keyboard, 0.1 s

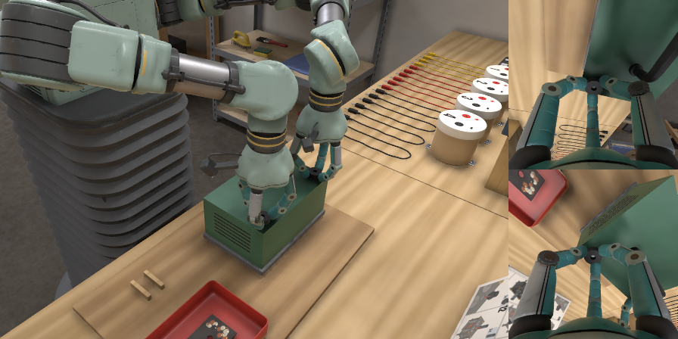R 26 493 527, 0 100 0, 32 0 95, 20, tips 0 -18 146, 17 8 146, -13 12 146. L 135 494 660, 0 100 0, -99 0 -11, 20, tips 0 19 146, 14 -11 146, -14 -10 145. Base. Camera 632, 1 60 80, 100 -2 0

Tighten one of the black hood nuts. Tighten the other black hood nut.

R> e12 x14 index 0 1 0 middle -2 -1 1 L> e12 x15
